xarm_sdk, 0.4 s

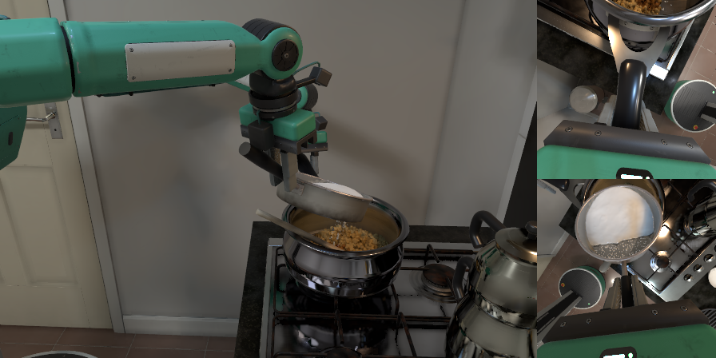R 756 -196 284, 11 13 -99, 76 -64 0, 19. L 809 151 111, 9 -29 -95, -96 -27 -1, 37. Camera 758 -822 588, -4 90 -44, 100 4 0
right.set_servo_cartesian([755.9, -196.1, 283.6, 179.9, -9.7, 49.9])
right.set_gripper_position(146)
left.set_servo_cartesian([808.9, 151.2, 111.0, -179.6, -17.9, -74.6])
left.set_gripper_position(282)

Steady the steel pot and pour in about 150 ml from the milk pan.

right.set_servo_cartesian([760.5, -190.0, 292.7, 179.8, -7.0, 50.0])
right.set_gripper_position(0)
left.set_servo_cartesian([808.4, 151.6, 111.7, -179.7, -17.9, -74.6])
left.set_gripper_position(205)
